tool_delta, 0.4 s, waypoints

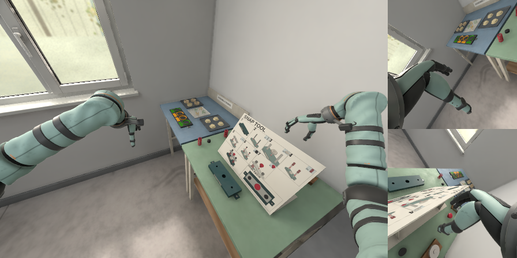R 445 356 432, -1 100 0, -67 -1 74, 56, tips 13 6 105, 18 75 106, 3 74 105. L -230 340 397, 0 100 0, 15 0 -99, 81, tips 13 10 103, 18 -89 104, 3 -90 105. Base. Camera 1454, 1 61 79, 100 -1 0

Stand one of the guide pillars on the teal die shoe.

R454443557500499536477t500510500i500487500m500488500 L500500500500500500500 B500500500
